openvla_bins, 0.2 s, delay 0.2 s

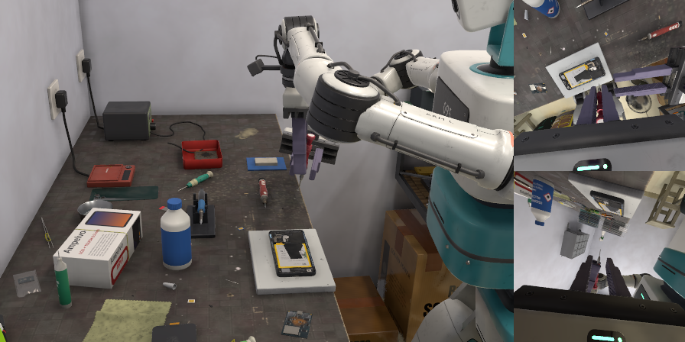R 96 -1 1233, -17 40 -90, 97 23 -9, 30. L 86 -10 1177, 4 92 39, 17 -39 90, 11. Base. Camera 646, 1 -91 -41

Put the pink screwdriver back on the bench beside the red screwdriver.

126 133 117 128 128 128 60 128 128 128 128 128 128 0 128 128 128
